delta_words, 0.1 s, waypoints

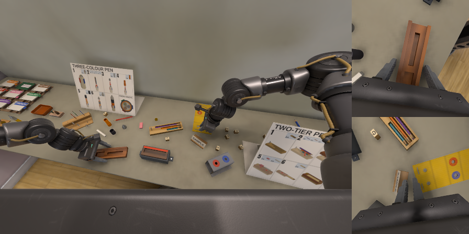R 143 561 336, -23 96 15, 28 -8 96, 14. L -383 638 219, 37 93 3, 9 0 -100, 73. Base. Head 0 54. Camera 659, 0 81 59, 100 0 0

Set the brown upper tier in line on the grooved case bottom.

R away 1 tipaway 0 L down 1 ccw 1 close 4 B500500500 E500496
